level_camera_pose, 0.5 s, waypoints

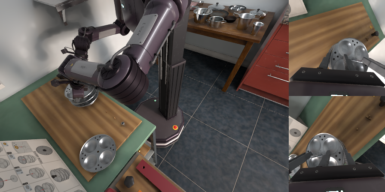R -437 527 596, -36 86 -36, -19 31 93, 43. L -409 528 464, -49 86 16, -23 -31 92, 43. Base. Camera 1460, -7 77 63, 100 9 0
R391632399464586464481531593043 L398632366451586516477469592043 B500500500

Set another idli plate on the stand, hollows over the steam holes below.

R390633402464586464481531593042 L398633364451586516477469592042
